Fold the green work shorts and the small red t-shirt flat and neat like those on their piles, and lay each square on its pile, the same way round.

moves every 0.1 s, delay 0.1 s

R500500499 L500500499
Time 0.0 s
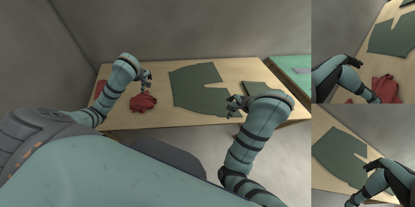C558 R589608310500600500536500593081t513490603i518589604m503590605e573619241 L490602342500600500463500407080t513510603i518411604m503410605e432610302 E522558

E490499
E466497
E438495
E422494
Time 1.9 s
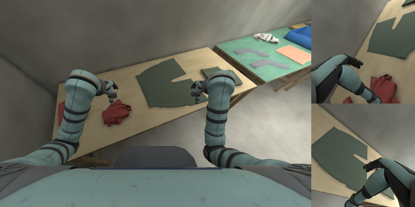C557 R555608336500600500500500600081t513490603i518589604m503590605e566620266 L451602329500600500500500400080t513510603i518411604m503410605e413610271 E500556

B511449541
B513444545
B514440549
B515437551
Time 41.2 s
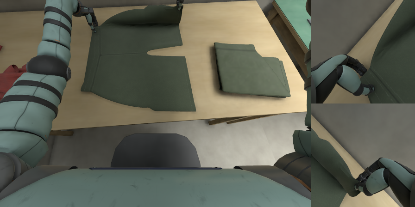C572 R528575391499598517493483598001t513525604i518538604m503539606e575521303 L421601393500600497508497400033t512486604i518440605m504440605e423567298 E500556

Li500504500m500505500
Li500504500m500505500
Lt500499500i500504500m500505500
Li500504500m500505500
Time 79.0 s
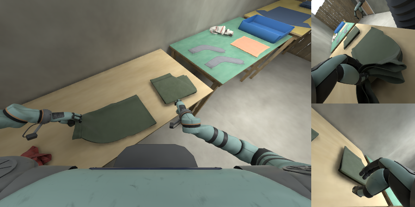C558 R535638328497593537493463593030t512518605i518561605m504560605e604610255 L395632302498600499416498446001t514456602i518442605m504443604e369533246 E500556

L519473512499500502500
L521474513499500502500
L522476513498500501500
L523479514498499501500
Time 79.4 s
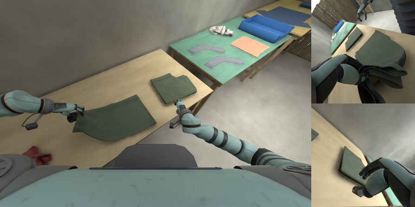C558 R535638328497593537493463593030t512518605i518561605m504560605e604610255 L404620307495600497416494446001t514456602i518442605m504443604e370529244 E500556

L524481515499499502500
L524483515499500503500
L525485515498500503500
L527486516498500503500
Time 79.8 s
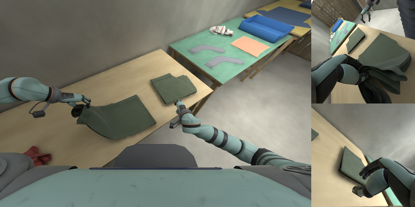C558 R535638328497593537493463593030t512518605i518561605m504560605e604610255 L414612314491599495417489446001t514456602i518442605m504444604e370529248 E500556

L529487517498500503500t503474483
L530489518498500503500
L530490518498500503500
L530493518498500503500
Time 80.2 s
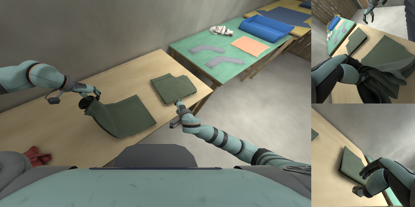C558 R535638328497593537493463593030t512518605i518561605m504560605e604610255 L426606322486599491417483446001t514456602i518442605m504444604e371533259 E500556

L529496518498500503500m500508497e512507534
L529500518498500504500e515507536
L529504517498500504500e518508536
L528507517498500504500
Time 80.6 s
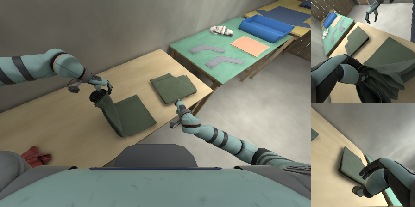C558 R535638328497593537493463593030t512518605i518561605m504560605e604610255 L439605330480597487418476447001t514456602i517442605m504444604e377538274 E500556

L527510517498500504500
L526513516498500504500
L524513514498500504500
L519511511499500503500
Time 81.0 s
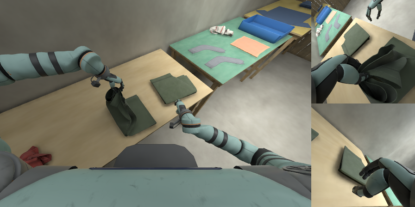C558 R535638328497593537493463593030t512518605i518561605m504560605e604610255 L451610338474595483420469448001t514456602i517442605m504444604e386542289 E500556

L514509508499500502500
L507505504
hold
hold
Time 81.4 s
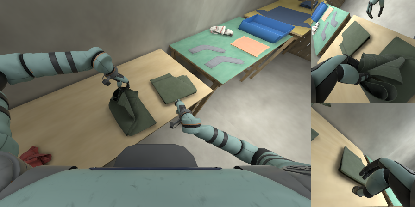C558 R535638328497593537493463593030t512518605i518561605m504560605e604610255 L455613341471594482421466449001t514456602i517442605m504444604e393545296 E500556

hold
hold
hold
hold
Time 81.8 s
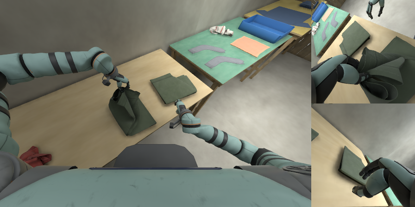C558 R535638328497593537493463593030t512518605i518561605m504560605e604610255 L455613341471594482421466449001t514456602i517442605m504444604e393545296 E500556

hold
hold
hold
hold
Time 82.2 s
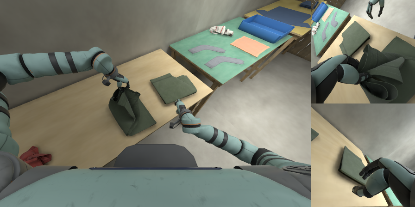C558 R535638328497593537493463593030t512518605i518561605m504560605e604610255 L455613341471594482421466449001t514456602i517442605m504444604e393545296 E500556

hold
hold
hold
hold
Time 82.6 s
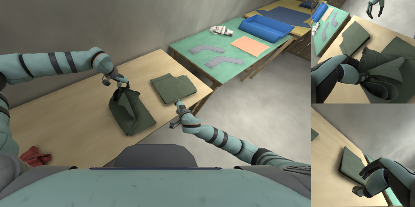C558 R535638328497593537493463593030t512518605i518561605m504560605e604610255 L455613341471594482421466449001t514456602i517442605m504444604e393545296 E500556

hold
hold
hold
hold
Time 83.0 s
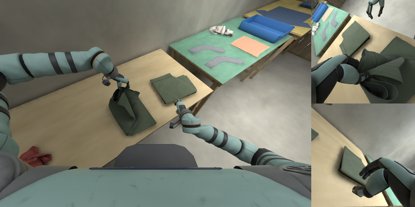C558 R535638328497593537493463593030t512518605i518561605m504560605e604610255 L455613341471594482421466449001t514456602i517442605m504444604e393545296 E500556

hold
hold
L505503502500500501500
L510507505
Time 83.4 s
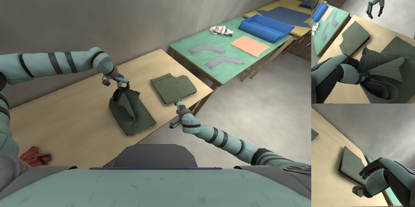C558 R535638328497593537493463593030t512518605i518561605m504560605e604610255 L456614341471594482421466449001t514456602i517442605m504444604e393545296 E500556

L514511508499500501500
L516515510499500502500
L518517511499500502500
L519519512
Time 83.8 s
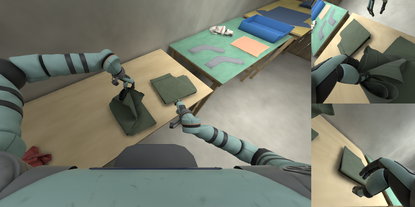C558 R535638328497593537493463593030t512518605i518561605m504560605e604610255 L462619345469593480422463450001t514456602i517442605m504444604e399549301 E500556

L519520512500500502500
L519520510499500502500
L518521510499500502500
L516522510500500502500
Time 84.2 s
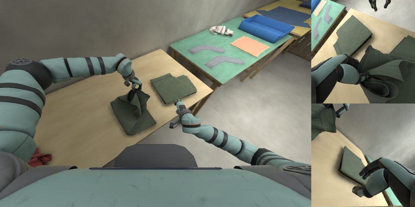C558 R535638328497593537493463593030t512518605i518561605m504560605e604610255 L470628351466592478423460450001t514457602i517442605m504444604e410555307 E500556

L515523509500500502500t503473482
L515524508499500502500
L514525508
L513525508500500501500
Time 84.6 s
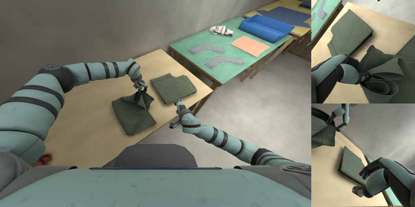C558 R535638328497593537493463593030t512518605i518561605m504560605e604610255 L477639355463590476424456451001t514456602i517442605m504444604e422562311 E500556

L512524507500500502500
L511523506500500502500
L508518504500500501500
L506513502500500501500
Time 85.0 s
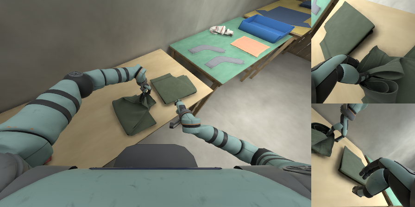C558 R535638328497593537493463593030t512518605i518561605m504560605e604610255 L482650359461589475426454452001t514456602i517442605m504444604e434570311 E500556

L503507501
hold
hold
hold
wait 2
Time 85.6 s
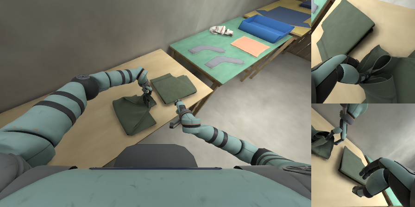C558 R535638328497593537493463593030t512518605i518561605m504560605e604610255 L483652359460588475426453452001t514456602i517442605m504444604e439572311 E500556

L499499499
hold
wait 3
L500502500501500499500t502479487i500519494m500505498
L500503500501500498500t500501498i500507498m500498500
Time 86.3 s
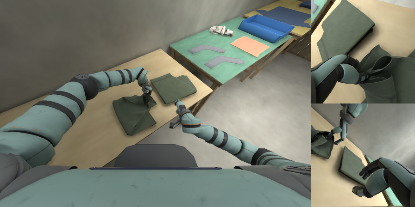C558 R535638328497593537493463593030t512518605i518561605m504560605e604610255 L483652359461588475426453452001t514457602i517442605m504444604e438572311 E500556

L500503500501500497500t498525502i500494500m500490501
L501503501502500497500t498528502i500490500m500488501
L501503500502500498500t498533501i500487501m500490501
L500503500502500498500t499520500i500493501m500495501
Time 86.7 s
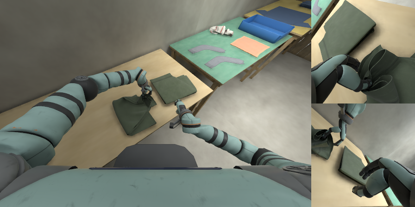C558 R535638328497593537493463593030t512518605i518561605m504560605e604610255 L483653360464590477424457451030t513478604i518436605m504434605e437573310 E500556

Lt500510499i500498500
Li500501500
Lt500501500
Lm500501500
Lt500500501
Lt500499501
Lt500498501
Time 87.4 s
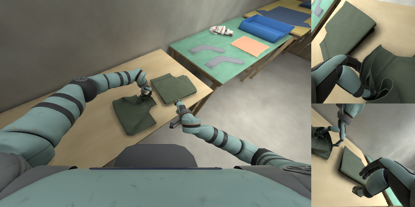C558 R535638328497593537493463593030t512518605i518561605m504560605e604610255 L483654360465591478424459450047t513492605i518432605m504432605e437574310 E500556

Lt500498500
hold
Lt500499500
Lt500499500
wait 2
L500500500501499498500
L500500502502497497500t499500499
L499500504504496496500
